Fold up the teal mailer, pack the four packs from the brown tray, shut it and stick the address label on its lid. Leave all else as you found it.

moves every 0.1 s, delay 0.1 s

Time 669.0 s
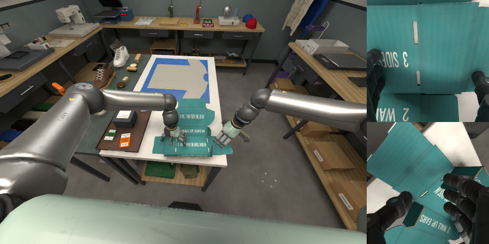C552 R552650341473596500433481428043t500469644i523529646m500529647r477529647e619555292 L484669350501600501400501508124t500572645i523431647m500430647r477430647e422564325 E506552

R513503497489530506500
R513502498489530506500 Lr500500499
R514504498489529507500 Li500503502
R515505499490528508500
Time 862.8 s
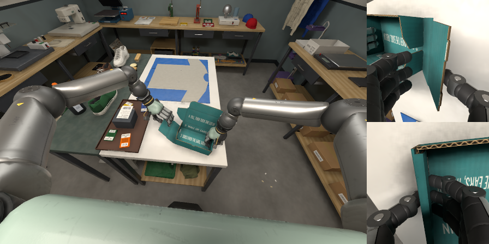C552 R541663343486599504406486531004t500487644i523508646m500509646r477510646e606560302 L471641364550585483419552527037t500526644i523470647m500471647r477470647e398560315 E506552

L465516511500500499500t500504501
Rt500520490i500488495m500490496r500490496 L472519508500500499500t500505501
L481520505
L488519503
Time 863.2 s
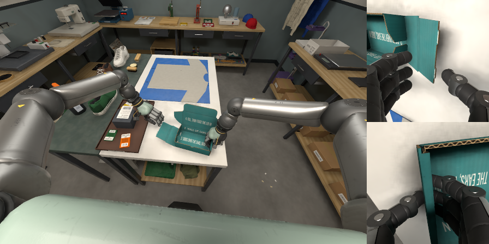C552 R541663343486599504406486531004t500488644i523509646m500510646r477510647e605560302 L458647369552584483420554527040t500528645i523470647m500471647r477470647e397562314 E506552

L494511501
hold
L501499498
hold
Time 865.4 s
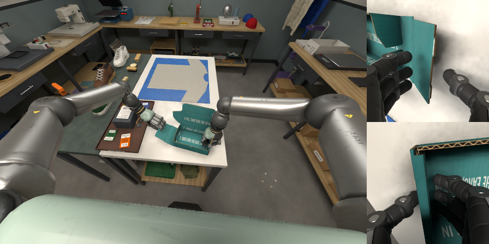C552 R538665343496600501405496531020t500480644i523518647m500517646r477518647e597560307 L461659367558579481424561524042t500531645i523470647m500471647r477470647e399569314 E506552

R496502500499499496500t500487500i500512500m500513500r500512500 L512502494
R496502500499500496500t500488500i500511500m500513500r500512500 L511500495
R496502500499500496500t500488500i500511500m500512500r500512500 L509499496
R497502500499500496500t500492500i500508500 L509499496
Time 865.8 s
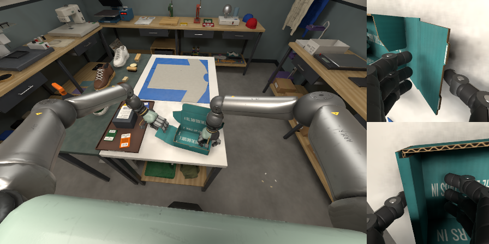C552 R536666344502600500405502530046t500466645i523531647m500531646r477530647e590560309 L465661366558579481425561524042t500531645i523470647m500471647r477470647e400571314 E506552

R498503500499500498500t500496500 L508499496
R500505499 L507499496
R501505499
R501505498
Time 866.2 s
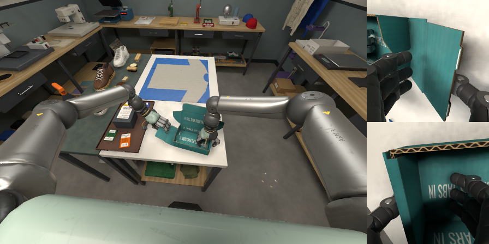C552 R535667344505600499405505530061t500460645i523538646m500538646r477538646e586561311 L468661365558579481425561524042t500531645i523470647m500471647r477470647e400572314 E506552

Rr500502500 L501499499
R502505498i500502500m500501500
hold
Ri500502501m500502501r500503501 L501499499
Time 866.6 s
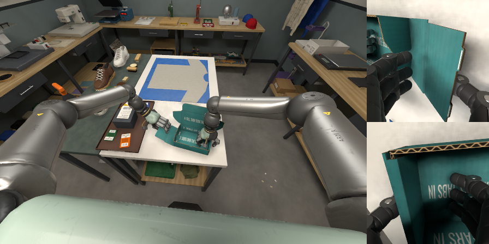C552 R535668345504600499405504530061t500460645i523538646m500538646r477538646e587562311 L468661365559579481425561524042t500531645i523470647m500471647r477470647e400572314 E506552

L501498499
Ri500502501m500502501r500503501 L502492499500500502500
Ri500502501r500503501 L503484498501499503500
Rm500502501 L507479497502499505500
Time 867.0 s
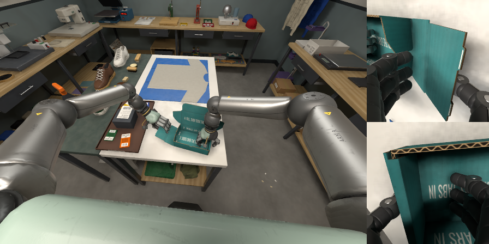C552 R535667345504600499405504530061t500460645i523538646m500538646r477538646e587562311 L469658365557580482424560524042t500531645i523470647m500471647r477470647e400571314 E506552

Rr500504501 L511477495502500506500
L518476494502500507500
Ri500503501 L522477493502500507500
L525480491502501507500
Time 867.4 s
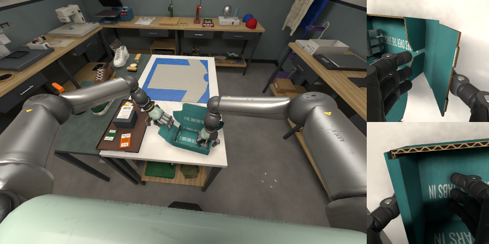C552 R535667345504600499405504530061t500460645i523539647m500539647r477538646e587562311 L474649363550585485418552525043t500531645i523470647m500471647r477470647e398567315 E506552

Rm500502501r500504501 L527482491502500506500
L528485491502500505500e516490511
Rm500502501r500504501 L529488490501500505500t500499499
L529492490501500504500
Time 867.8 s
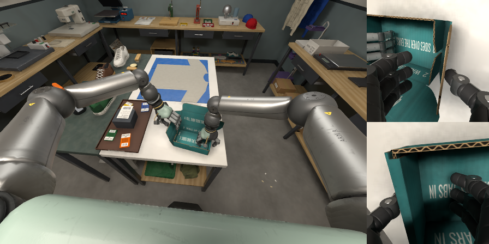C552 R535667345504600499405504530061t500460645i523539647m500539647r477538647e587561311 L485642359542590487414544527043t500532645i523470647m500471647r477470647e403563318 E506552

L530496490501500503500
L527499491
Rr500505500 L523501492
Rm500502500 L518504493t500498500
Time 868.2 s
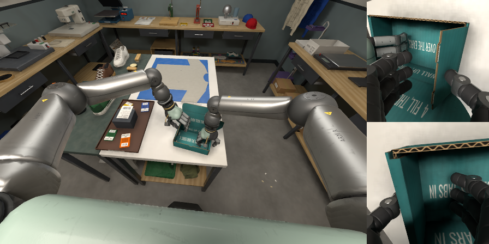C552 R535667345503600499405504530061t500460645i523539647m500539647r477539647e587561311 L496641356539591488413540527044t500532645i523470647m500471647r477470647e410562322 E506552

L515505494t500497500
Ri500503500 L508503497t500496500
Rr500503501
Lt500495500
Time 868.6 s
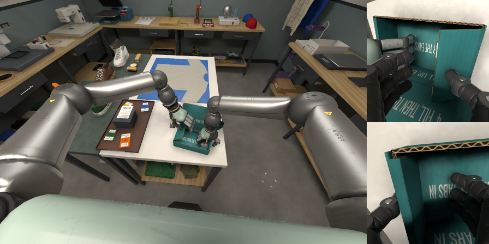C552 R535667345503600499405504530062t500460645i523539647m500539646r477540646e587561311 L502642354538592488413540527044t500533645i523470647m500471647r477470647e414563323 E506552

hold
R500505499 L500500499500500499500t500497500i500502500m500502500r500502500
Re491500503 L499500499498500495500t500495500i500506500m500506500r500506500
Rr500502501 L497501500497500491500t500492500i500509500m500509500r500509500
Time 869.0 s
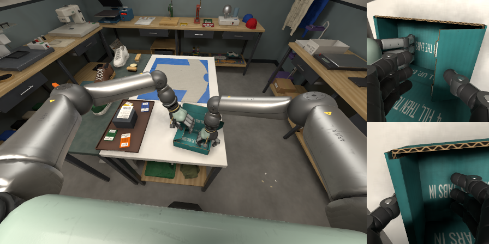C552 R535667345504600499405504530061t500460645i523539646m500539646r477540646e587561311 L502642354539591488413541527042t500531645i523471647m500472647r477471647e414563323 E506552

Rm500503501 L494503501496499488500t500489500i500511500m500511500r500511500
L493504501496499487500t500487500i500511500m500506500r500507500
L492505502496500488500t500494500i500506500m500506500r500506500
L491507502497500490500t500494500i500504500m500504500r500505500
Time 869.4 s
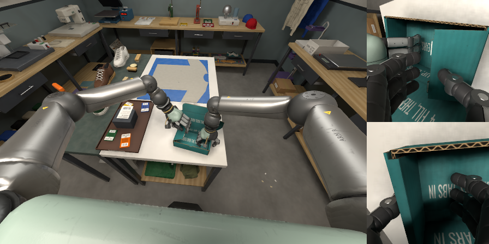C552 R535668345504600499405504530061t500460645i523539646m500538647r477539647e587561311 L500643355553584484420555524024t500523645i523481647m500481647r477481647e407568319 E506552

L491508502498500494500t500497499i500502499m500502499r500502499
L491509502t500493497i500505498m500504498r500505498
L494507502500500501500t500489496i500507498m500507498r500507498
L496505501501500502500t500492498m500506499r500506499
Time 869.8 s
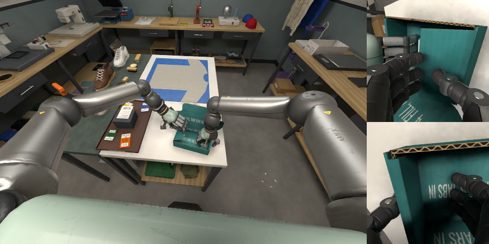C552 R535668345503600499405504530061t500460645i523539647m500538647r477539647e587561311 L496646356560578482426563522009t500512643i523487646m500486646r477486646e403571316 E506552

Rm500504501 L498502500501500502500t500496499i500503499r500503499
L499501499501500503500t500508504i500495502m500496502r500496502
Li500495502r500494502
Lt500508503r500494502
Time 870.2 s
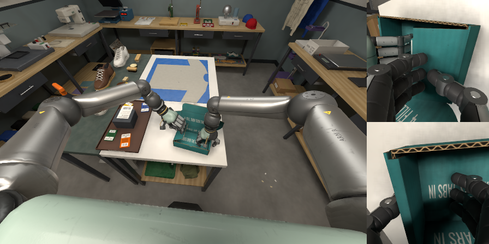C552 R535668345503600499405504530061t500460645i523539647m500538647r477539647e587561311 L495647356558580483424560523003t500510643i523489646m500489646r477489646e403571316 E506552

Rm500505501 Lt500507502r500497500
Ri500502500 Lt500507502r500500501
Rm500505500 L500502500t500508502i500498500m500499500r500500499
Ri500501500 L499502500501500505500t500512502i500495500m500495500r500497500
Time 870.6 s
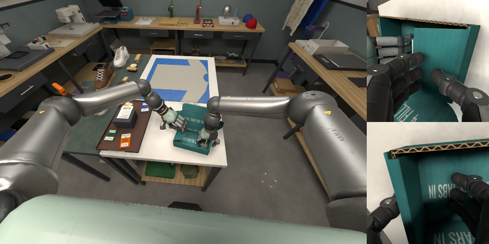C552 R535668345503600499405504530061t500460645i523540647m500538647r477539647e587561311 L495647356557580483423560523010t500513644i523486647m500486647r477485647e403571317 E506552

L498503500503500509500t500516502i500492500m500492500r500493500
Ri500501501r500502501 L498503500504500513500t500519501i500491500m500491500r500491500
L497504500504500515500t500517501m500493500
Ri500500501 L497504501504500515500t500506500m500495500r500495500
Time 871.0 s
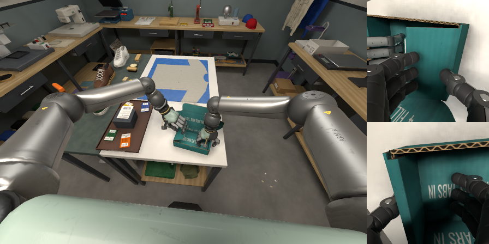C552 R535668345504600499405504530063t500460645i523540647m500540646r477539647e587561311 L493648357545588486416547525033t500528645i523478647m500478647r477478647e406568319 E506552

L497505501504500513500t500497500m500497500
Rm500502501 L498506500503500509500t500494500r500499500
Rm500501501 L499508500502500505500t500494500
L498511500500500500500r500501500
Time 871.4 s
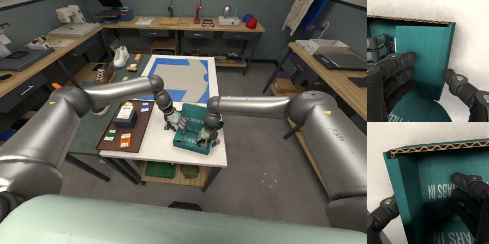C552 R535668345503600499405503530064t500460645i523539647m500541647r477539647e586561311 L492651357531595491409532527038t500529645i523476647m500473647r477475647e412565322 E506552

Rm500500501 L498513499499500496500m500501499
Rm500499500r500503500 L499512499499500498500m500502500
L501512499500500502500t500499499
Ri500501500m500499500 L502512499501500504500
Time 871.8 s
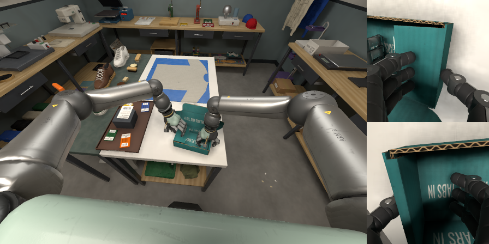C552 R535668345503600499405503530063t500460645i523539647m500541647r477538647e587561311 L492656357533594490410534527035t500527645i523475647m500474647r477475647e413568321 E506552

L502511499502500504500t500499499
Rm500498500 L502509499502500504500r500501500
L501507499501500503500
Rr500504500 L501504499
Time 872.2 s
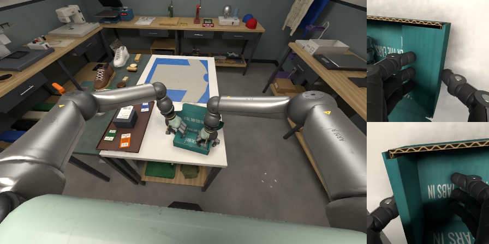C552 R535668345503600499405503530063t500460645i523539647m500541646r477538646e587561311 L492660357527596492408528528034t500527645i523475647m500475647r477475647e416569322 E506552

R502505498m500497501r500504501 Lt500498500m500501500
hold
Rr500504501
Rm500496500 Lt500495499i500503499m500503499r500503499
L501503499500500501500
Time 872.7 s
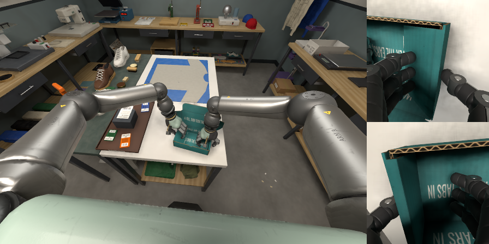C552 R535668345503600499405503530063t500460645i523539647m500541647r477539647e587561311 L492660357527596492408528528034t500526645i523475647m500475647r477476646e416569322 E506552

L501505499501500502500
Rm500495500 L500506499501500503500r500502500
L500507499i500502500m500502500
L499508499500500502500m500502500
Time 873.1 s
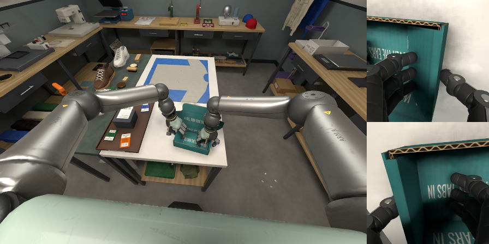C552 R535668345503600499405503530062t500460645i523539647m500539647r477539647e587561311 L492662357524597493407525528030t500525644i523477646m500477646r477477646e418570322 E506552

L499507499501500502500
L499505500501500502500t500496499i500502500m500502500r500503500
L500504500501500503500t500496499i500503500m500503500
Ri500501500 L500504500t500495499i500504500m500504500r500504500e508497503
